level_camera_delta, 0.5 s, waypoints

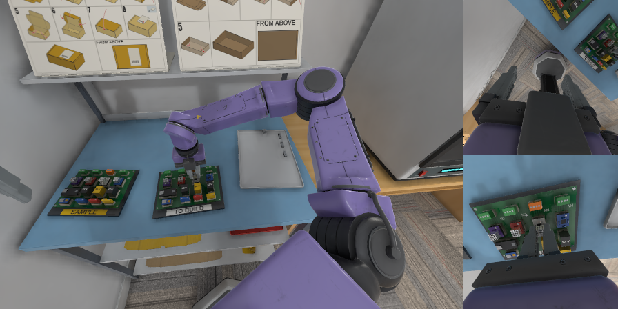R -132 507 367, 1 100 0, 99 -1 15, 15. L -397 263 119, 0 100 0, 82 0 58, 94. Base. Head -35 48. Camera 572, 0 74 67, 100 0 0

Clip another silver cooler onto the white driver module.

R499506500500500501485 L501500500 B500500500
